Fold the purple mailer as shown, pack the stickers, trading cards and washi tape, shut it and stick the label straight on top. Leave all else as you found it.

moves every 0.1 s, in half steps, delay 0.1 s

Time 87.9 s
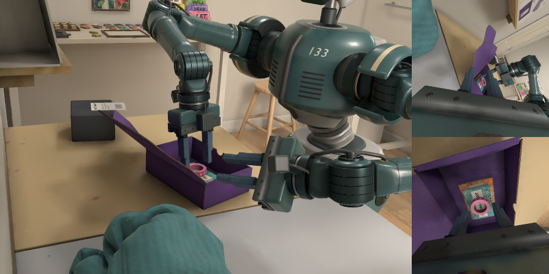C522 R502604468511599488574500567053e473540546 L513584420420525554525431568027e628564412

R490448501489502491500
R480446505476504485487
R468450514469506482500
R456458522469506482500
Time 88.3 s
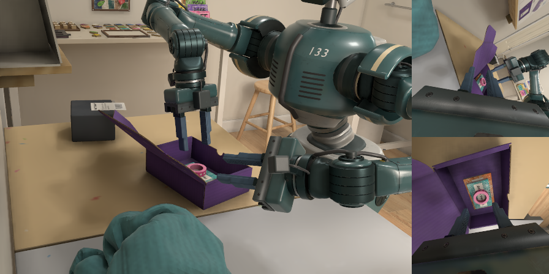C522 R499592469517596476576502565049e468538557 L513584420420525554525431568027e628564412

R449466525469504482500
R443470528469504480500
R439474528469504480500
R437476528469504480500
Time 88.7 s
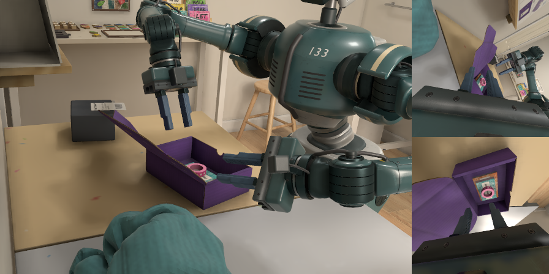C522 R490585474528586458578506562040e464544572 L513584420420525554525431568027e628564412

R435480527469504480500
R435482527469504482500e502536564
R435484525469504482500
R436484521471504480500
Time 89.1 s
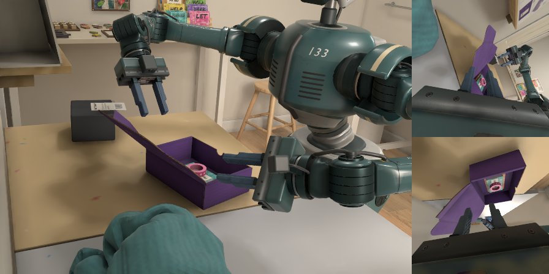C522 R474580481539567437581508558040e463555590 L513584420420525554525431568027e628565412

R440486516471504480500
R445490511469504480500
R452492506469504480500
R460496503473502481500
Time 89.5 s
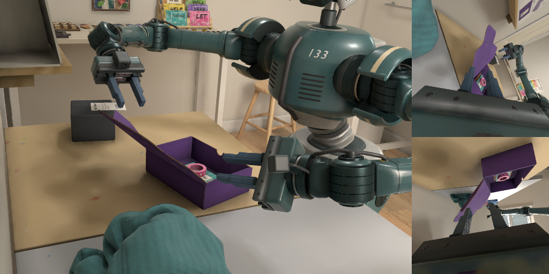C522 R462577484546545423584508554040e464564595 L513584420420525554525431568027e628565412

R476498501482502488500
hold
hold
hold
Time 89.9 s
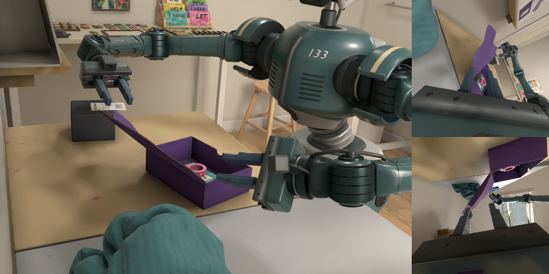C522 R457577484548533419585507553040e464568595 L513584420420525554525431568027e628565412

hold
L471510524
R502498502 L444522548
L431530559
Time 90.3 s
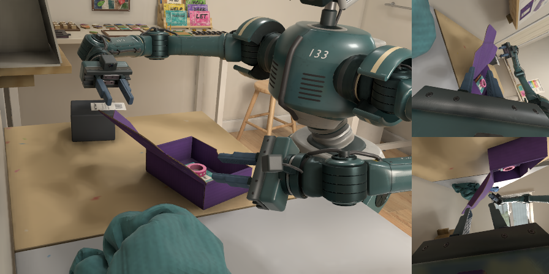C522 R458576484548533419585507553040e464568595 L509585424420525554525431568027e627565412

L433528557
L436526553
R500500502 L443524546500502502487
L466514531505508507500
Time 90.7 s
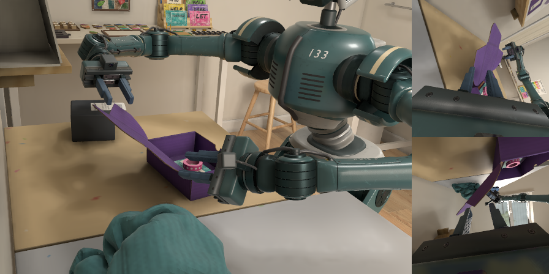C522 R458576484548533419585507553040e464568596 L494591435420525555525431568026e614568410

L488502516512516515486
R502500500 L499496504516520516500
L501496504516522518495
R500500500 L500496502515522518500
